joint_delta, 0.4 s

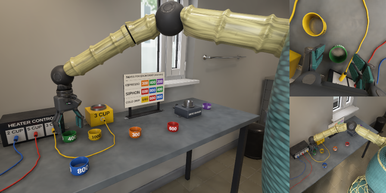R joints 109 -14 40 57 -39 -61 44, 859 234 64, 0 0 -100, -8 100 0, 82. Torso joints 640. Base. Camera 125 423 376, 73 -64 -24, -66 -75 0

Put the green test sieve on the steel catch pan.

R486494493491499507499500 B500500500
